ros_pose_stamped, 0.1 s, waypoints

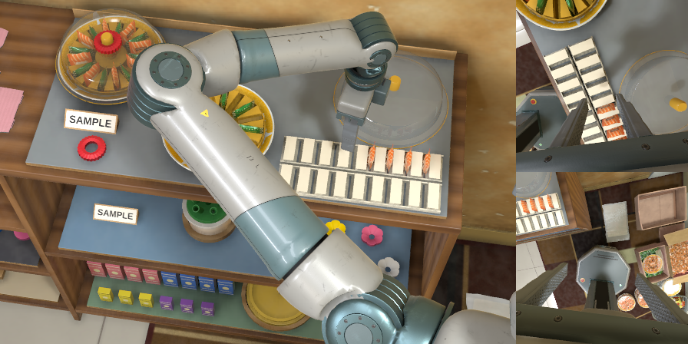R 356 64 1145, 0 0 -100, 0 -100 0, 128. L 474 431 920, 0 1 -100, 99 13 0, 53. Base. Camera -352 167 2213, 44 25 -86, 47 -88 -1
right_pose: {position: {x: 0.3565, y: 0.0643, z: 1.1448}, orientation: {x: 1.000, y: 0.000, z: -0.001, w: 0.001}}
right_gripper: {position: 0.1280}
left_pose: {position: {x: 0.4736, y: 0.4314, z: 0.9204}, orientation: {x: -0.661, y: -0.750, z: -0.005, w: 0.005}}
left_gripper: {position: 0.0531}
base: {forward: 0.0000, left: 0.0000, turn_left: 0.000}

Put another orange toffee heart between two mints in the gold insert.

right_pose: {position: {x: 0.3564, y: 0.0640, z: 1.1449}, orientation: {x: 1.000, y: 0.000, z: -0.001, w: 0.000}}
left_pose: {position: {x: 0.4810, y: 0.3991, z: 0.9094}, orientation: {x: -0.592, y: -0.806, z: 0.000, w: 0.002}}
base: {forward: -0.0004, left: -0.0001, turn_left: 0.000}
